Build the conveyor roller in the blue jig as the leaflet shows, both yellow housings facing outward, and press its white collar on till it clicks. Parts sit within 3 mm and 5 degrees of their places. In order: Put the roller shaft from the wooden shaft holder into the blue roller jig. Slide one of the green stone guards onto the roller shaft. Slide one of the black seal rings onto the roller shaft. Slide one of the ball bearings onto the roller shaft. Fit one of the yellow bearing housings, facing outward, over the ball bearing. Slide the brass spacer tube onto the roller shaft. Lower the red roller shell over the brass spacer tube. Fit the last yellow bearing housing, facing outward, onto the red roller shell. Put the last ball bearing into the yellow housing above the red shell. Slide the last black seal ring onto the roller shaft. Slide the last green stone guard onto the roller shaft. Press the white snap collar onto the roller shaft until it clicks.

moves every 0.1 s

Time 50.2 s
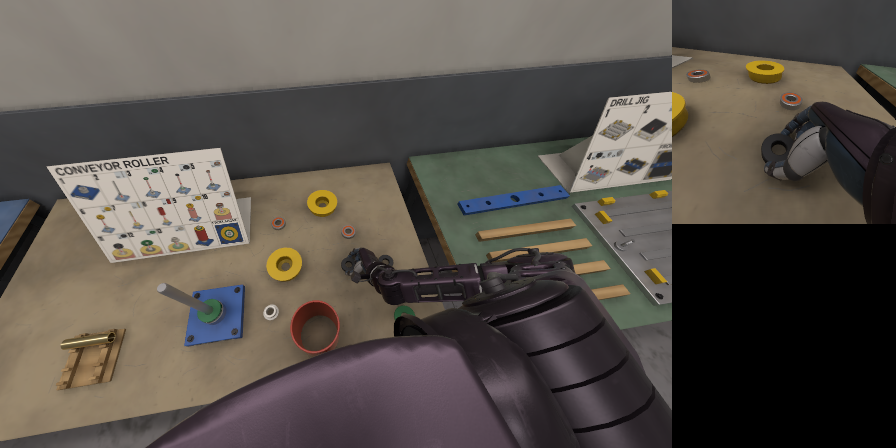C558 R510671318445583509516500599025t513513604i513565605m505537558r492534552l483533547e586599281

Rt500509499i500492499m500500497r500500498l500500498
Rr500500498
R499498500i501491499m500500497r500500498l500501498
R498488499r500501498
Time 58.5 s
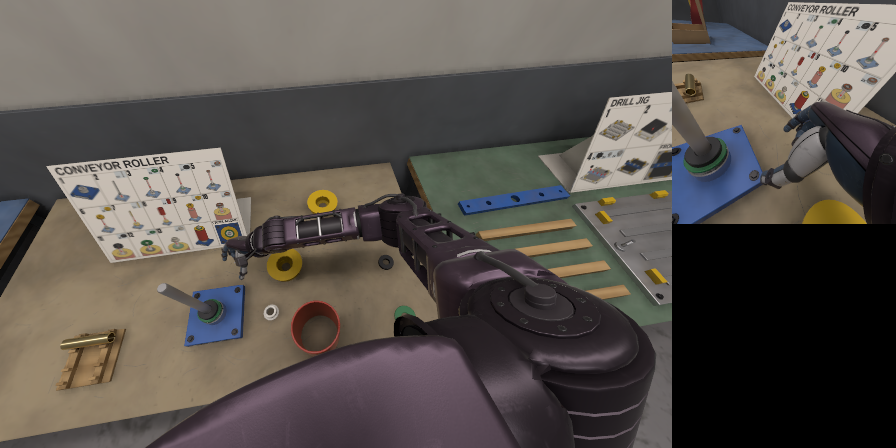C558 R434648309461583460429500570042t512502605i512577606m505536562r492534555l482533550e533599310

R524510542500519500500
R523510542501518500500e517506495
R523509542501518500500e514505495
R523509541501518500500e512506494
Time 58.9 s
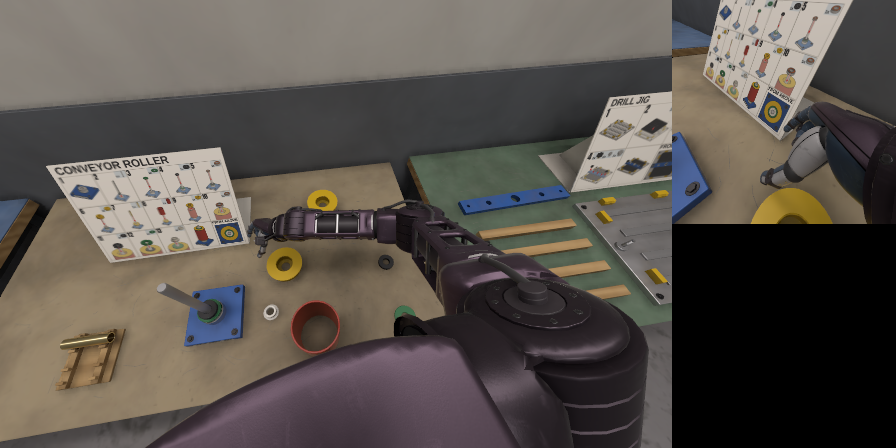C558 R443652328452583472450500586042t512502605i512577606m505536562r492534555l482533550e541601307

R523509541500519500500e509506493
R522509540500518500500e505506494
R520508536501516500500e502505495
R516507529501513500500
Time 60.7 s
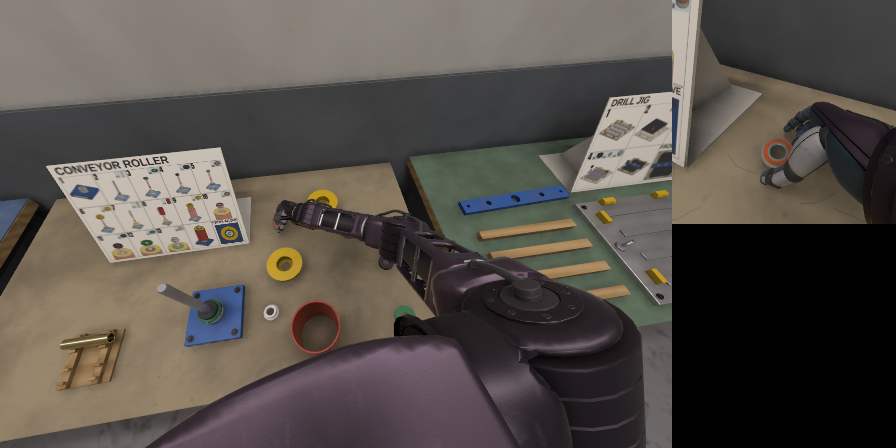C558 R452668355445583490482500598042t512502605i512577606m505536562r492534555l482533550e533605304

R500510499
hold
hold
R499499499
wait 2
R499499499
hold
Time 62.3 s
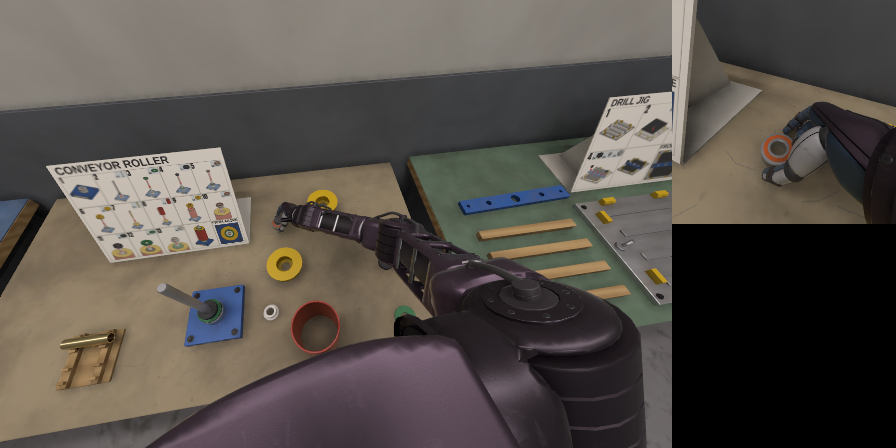C558 R452670355445583490482500598036t512506605i512573606m505536562r492534555l482533550e531606303

Rt500503500i500496500
Rt500503500i500496500
Rt500503500i500496500
Rt500504500i500495500
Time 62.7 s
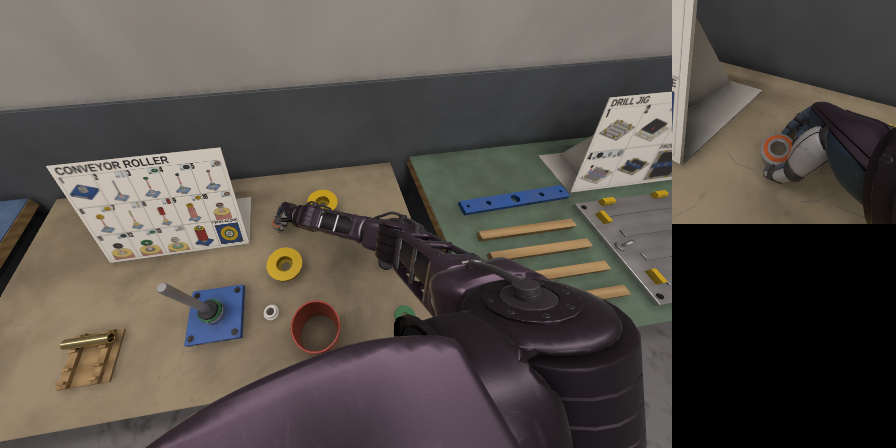C558 R452670355445583490482500598030t512509605i512567606m505536562r492534555l482533550e531606303

Rt500504500i500495500
Rt501500500i500499500
Rt501508499i501491499m500500499r500500499l500500499
Rt501517498i502483497m500500497r500500497l500500498
Rt502524495i503477494
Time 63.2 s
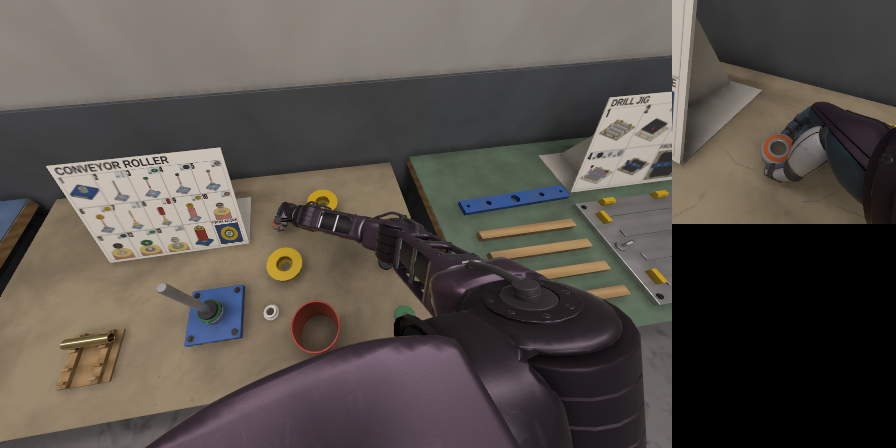C558 R452670355445583490482500598028t513510604i513565606m505536562r492534555l482533550e531606303

Rm500500497l501500498
Rt502525495i503477494m500500497r500500498l501501498
Ri502477494r500500498
Rm500500497r500500498l500500498
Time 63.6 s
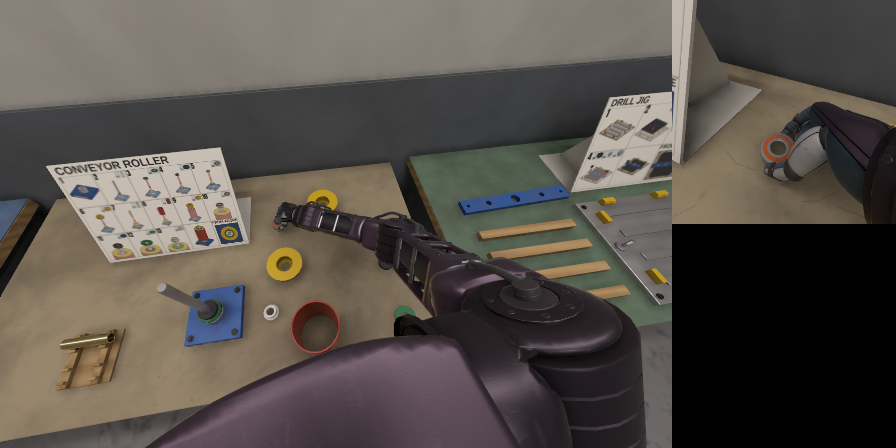C558 R452670355445583490482500598026t513511605i514564605m505536557r492534552l482534547e531606303

Rr500500498l500500498
R499493499
R499482498m500500498r500500498l500500498
R495471492501497500500
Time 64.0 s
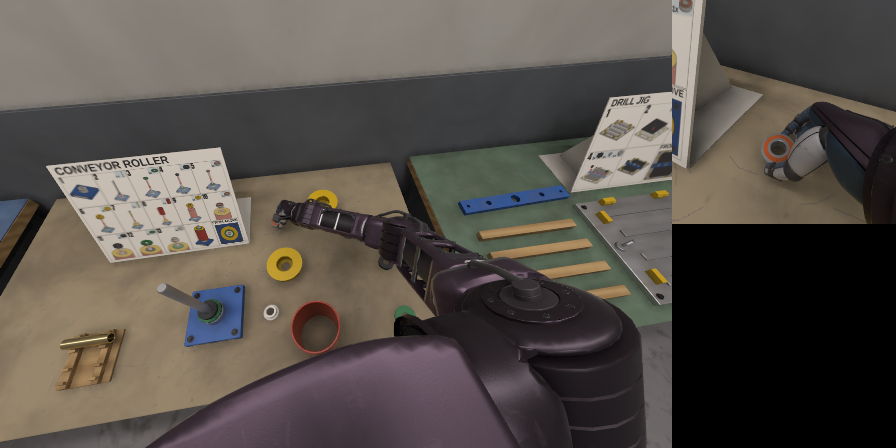C558 R452665355445583490482500598026t513511605i512564605m505536555r492534549l482534544e533605303

R489464482500493500500e516489510
R483460473500491500500m500501498r500501499l500501499e513487512
R480460468500489500500
R479460465500488500500
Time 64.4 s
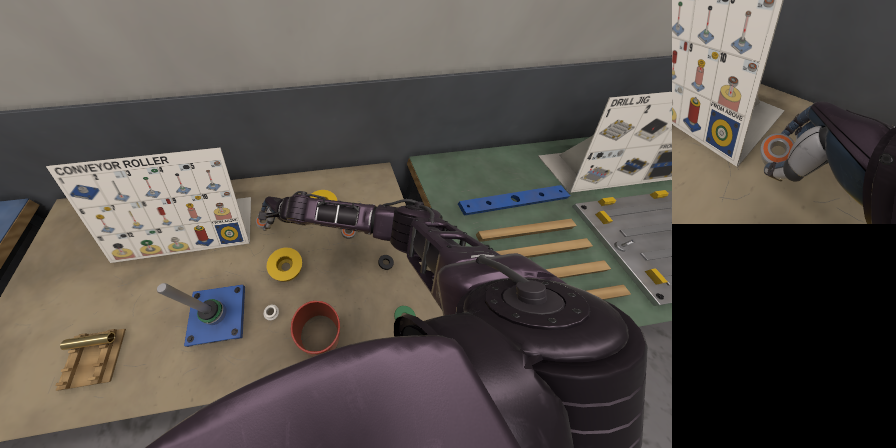C558 R445649344447583483468499595026t513511605i512564605m505537553r492535548l482535543e539601307

R479459464500487500500
R478460464500487500500r499501499
R477460464499487500500
R477460464499487500500e488483513
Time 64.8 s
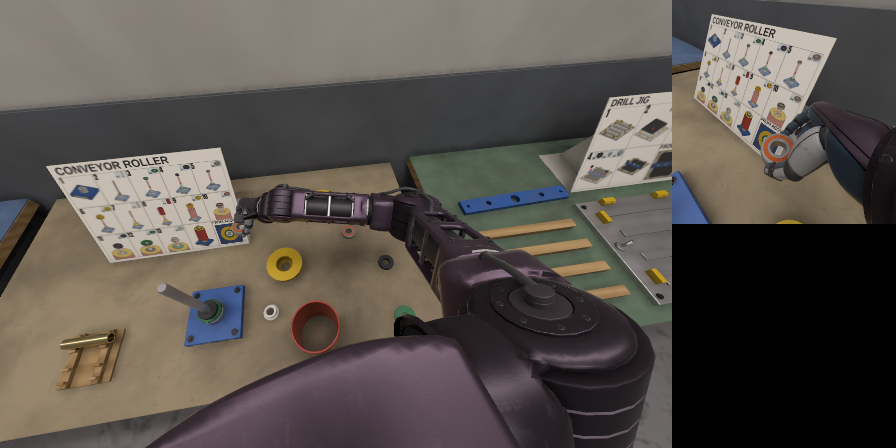C558 R436632329451583474452500588026t513511605i512564605m505537553r491535547l482535543e537596311

R478460464500487500500e485481513
R478459464500487500500
R478460464500487500500
R478460464500487499500
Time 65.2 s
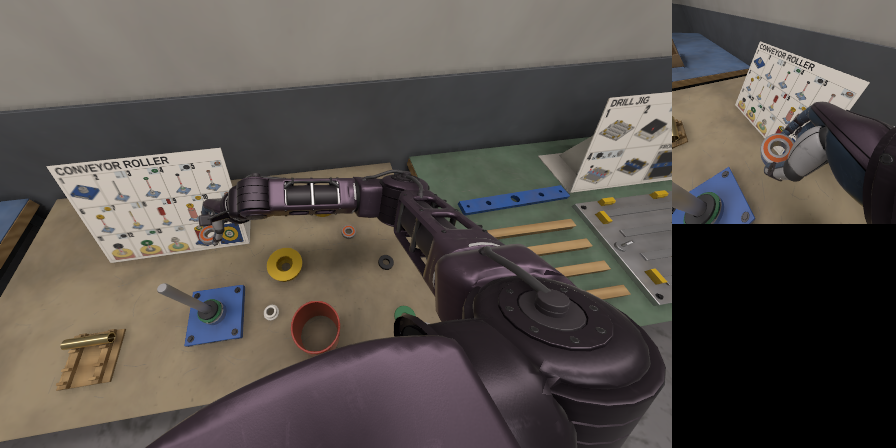C558 R429618316456583466439499579026t513511605i512564605m505537553r491536547l482535543e530589316

R478460464500488499500
R479462462500487500500
R482467457500485500500e474482504
R487476452499484500500e477486501
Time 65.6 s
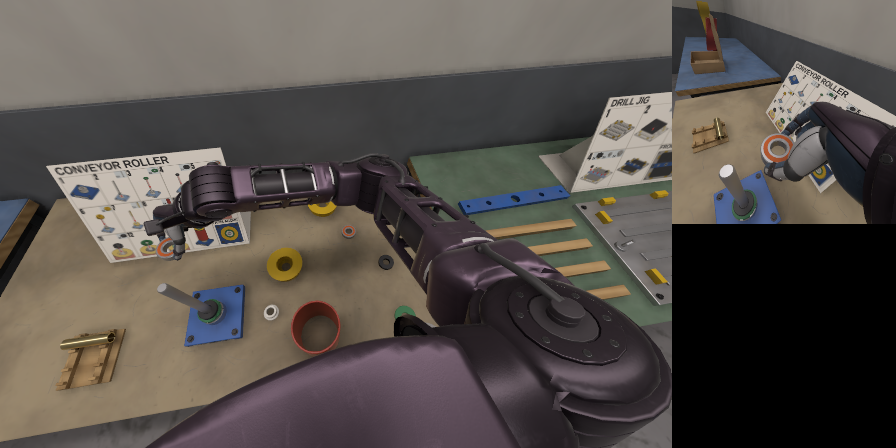C558 R420601297465583458423500563026t513511605i512564605m505537553r491536547l482535543e519581318

R492488450499483500500e479493497
R496500458500486500500e485500495
R498511474500492500500e494507495
R499514489500497500500
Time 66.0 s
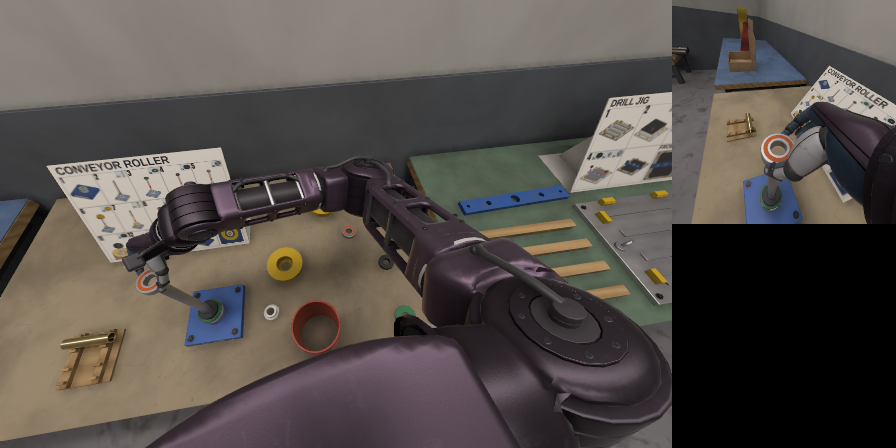C558 R419603283472583452413500550026t513511605i512564605m505537553r491536547l482535543e513581317

hold
hold
hold
R500500499
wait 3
Rt501524495
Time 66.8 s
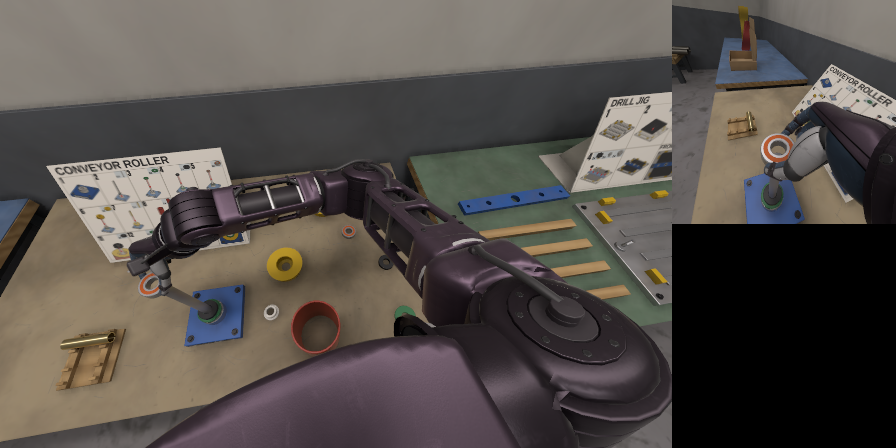C558 R418604283472583452413500550026t513511605i512564605m505537553r491536547l482535543e513582316

hold
hold
R501500499
hold
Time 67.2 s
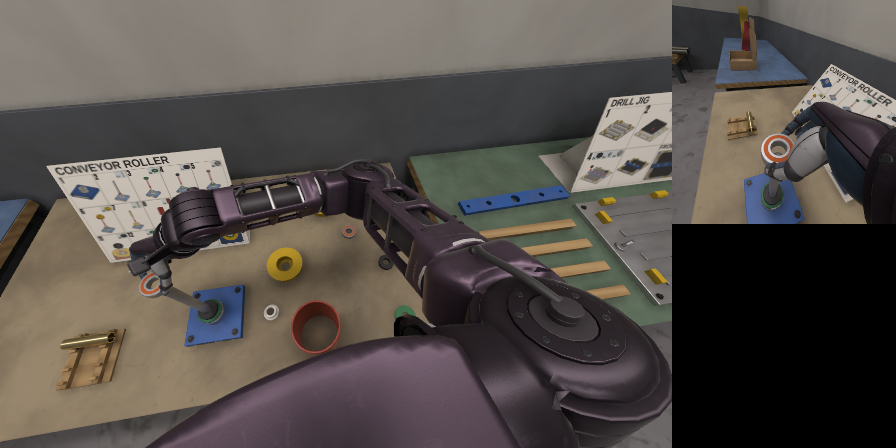C558 R419604283472583452413500550026t512511605i512564605m505537553r491536547l482535543e513582316

hold
hold
R499504499499499501500
R499509499
R499511499
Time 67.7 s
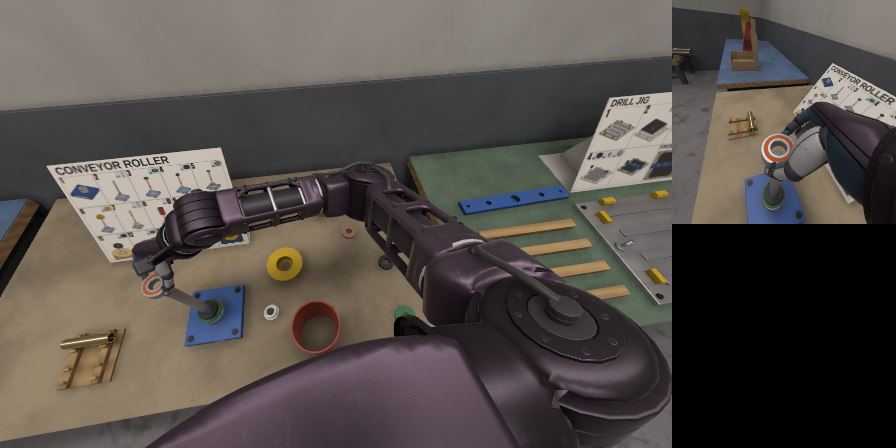C558 R419606283472583451413500549026t512511605i512564605m505537553r491536547l482535543e514584316

R499510499
R500509499
R500511499
R500519499
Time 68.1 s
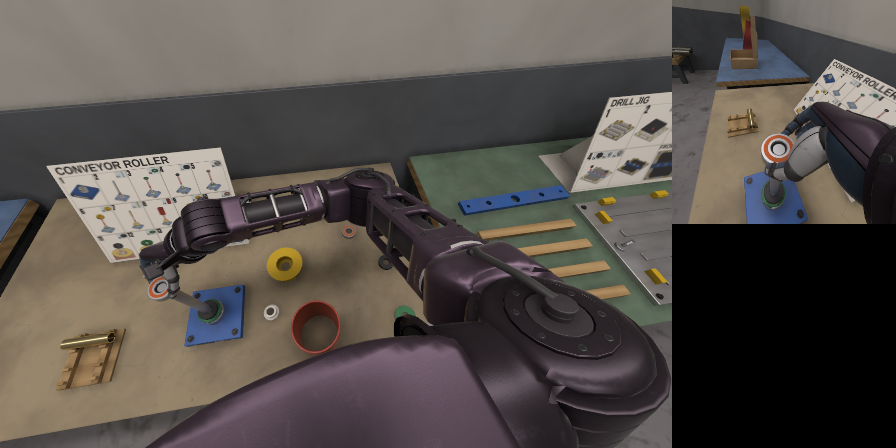C558 R419610283472583451413500549026t512511605i512564605m505537553r491536547l482535543e515586315

R499528499
R499535499
R500540499
R500542499e504516490
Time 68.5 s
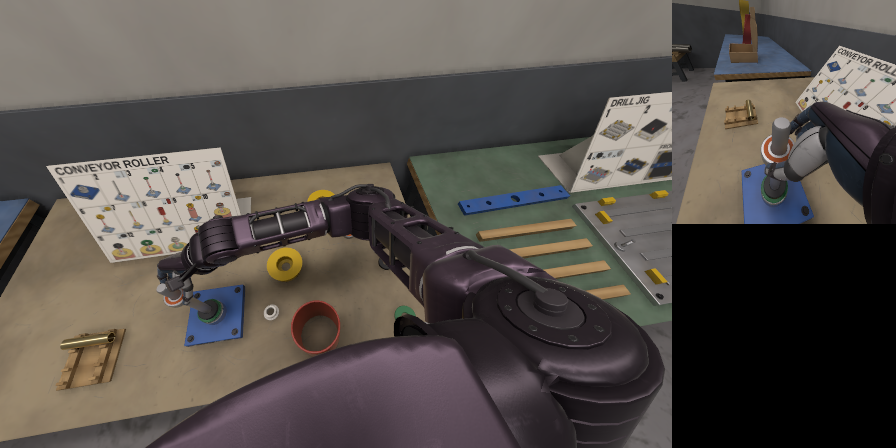C558 R418625282472583451413500549026t512511605i512564605m505537553r491536547l482535543e516594311

R500541499
R500541499
R500541499
R499536499
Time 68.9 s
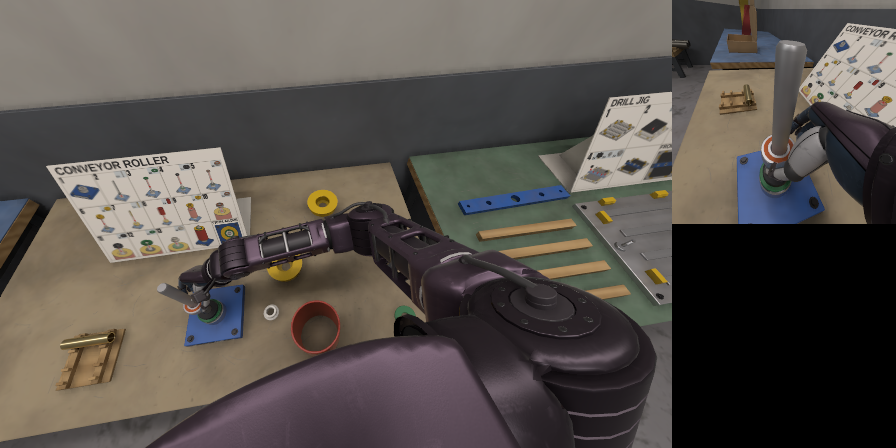C558 R418642282472583451413500549026t512511604i512564605m505537553r491536547l482535543e517600306

R499530499
R500522499
R500515499
hold
